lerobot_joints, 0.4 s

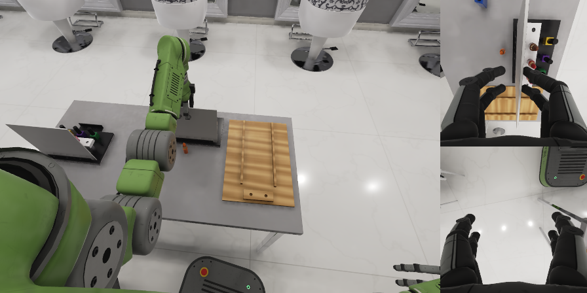R joints 60 -24 69 63 128 138 -23, 269 -526 149, 0 0 -100, -1 100 0, 126, tips 18 -74 147, 18 74 147, -18 74 147, -18 -74 147. L joints 12 23 50 36 127 139 -55, 610 309 229, 0 0 -100, 98 17 0, 27, tips 18 21 147, 18 -22 146, -18 -22 146, -18 22 146. Torso joints 802. Base. Head 16 56. Camera 102 19 837, 53 16 -83, 28 -96 0
{"right_j1.pos": 60.4, "right_j2.pos": -24.3, "right_j3.pos": 69.4, "right_j4.pos": 62.7, "right_j5.pos": 127.9, "right_j6.pos": 137.5, "right_j7.pos": -23.0, "right_grip.pos": 100, "right_thumb_x.pos": 18.4, "right_thumb_y.pos": -73.9, "right_thumb_z.pos": 146.7, "right_index_x.pos": 18.4, "right_index_y.pos": 73.7, "right_index_z.pos": 146.7, "right_middle_x.pos": -18.4, "right_middle_y.pos": 73.7, "right_middle_z.pos": 146.7, "right_ring_x.pos": -18.4, "right_ring_y.pos": -73.7, "right_ring_z.pos": 146.7, "left_j1.pos": 11.9, "left_j2.pos": 23.3, "left_j3.pos": 49.5, "left_j4.pos": 35.7, "left_j5.pos": 126.7, "left_j6.pos": 138.8, "left_j7.pos": -55.1, "left_grip.pos": 22, "left_thumb_x.pos": 18.4, "left_thumb_y.pos": 21.4, "left_thumb_z.pos": 146.6, "left_index_x.pos": 18.4, "left_index_y.pos": -21.9, "left_index_z.pos": 146.4, "left_middle_x.pos": -18.4, "left_middle_y.pos": -22.1, "left_middle_z.pos": 146.2, "left_ring_x.pos": -18.4, "left_ring_y.pos": 21.6, "left_ring_z.pos": 146.2, "t1.pos": 802.4, "forward.pos": 0.0, "left.pos": 0.0, "turn_left.pos": 0.0, "pan.pos": 16.3, "tilt.pos": 56.2}

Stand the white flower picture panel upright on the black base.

{"right_j1.pos": 60.4, "right_j2.pos": -24.3, "right_j3.pos": 69.4, "right_j4.pos": 62.7, "right_j5.pos": 127.9, "right_j6.pos": 137.5, "right_j7.pos": -23.0, "right_grip.pos": 100, "right_thumb_x.pos": 18.4, "right_thumb_y.pos": -73.8, "right_thumb_z.pos": 146.7, "right_index_x.pos": 18.4, "right_index_y.pos": 73.6, "right_index_z.pos": 146.7, "right_middle_x.pos": -18.4, "right_middle_y.pos": 73.6, "right_middle_z.pos": 146.7, "right_ring_x.pos": -18.4, "right_ring_y.pos": -73.6, "right_ring_z.pos": 146.7, "left_j1.pos": 11.9, "left_j2.pos": 27.1, "left_j3.pos": 46.5, "left_j4.pos": 34.2, "left_j5.pos": 127.7, "left_j6.pos": 137.5, "left_j7.pos": -54.1, "left_grip.pos": 22, "left_thumb_x.pos": 18.4, "left_thumb_y.pos": 21.2, "left_thumb_z.pos": 146.3, "left_index_x.pos": 18.4, "left_index_y.pos": -21.8, "left_index_z.pos": 146.5, "left_middle_x.pos": -18.4, "left_middle_y.pos": -22.0, "left_middle_z.pos": 146.2, "left_ring_x.pos": -18.4, "left_ring_y.pos": 21.7, "left_ring_z.pos": 146.2, "t1.pos": 802.4, "forward.pos": -0.1, "left.pos": 0.0, "turn_left.pos": 0.0, "pan.pos": 16.3, "tilt.pos": 56.2}
